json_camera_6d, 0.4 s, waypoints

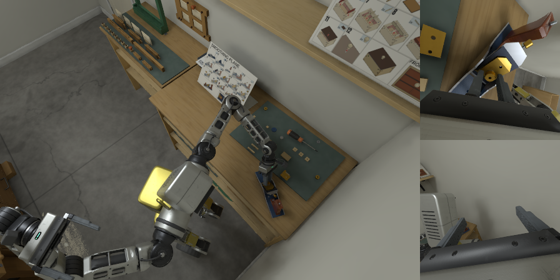R -321 281 601, 93 36 1, -31 82 -48, 110. L 309 224 1288, 7 88 47, -69 39 -61, 29. Base. Camera 1321, -7 -46 -88
{"right": {"position": [-0.321, 0.281, 0.601], "rotation": [0.183, -0.448, -0.875, -0.306, 0.820, -0.484], "gripper": 0.110}, "left": {"position": [0.309, 0.224, 1.288], "rotation": [0.720, 0.282, -0.634, -0.690, 0.385, -0.613], "gripper": 0.029}, "base": [0.000, 0.000, 0.000]}

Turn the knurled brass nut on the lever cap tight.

{"right": {"position": [-0.321, 0.280, 0.601], "rotation": [0.183, -0.449, -0.875, -0.306, 0.820, -0.484], "gripper": 0.110}, "left": {"position": [0.310, 0.223, 1.288], "rotation": [0.998, 0.019, -0.054, -0.057, 0.318, -0.946], "gripper": 0.029}, "base": [0.000, 0.000, -0.001]}
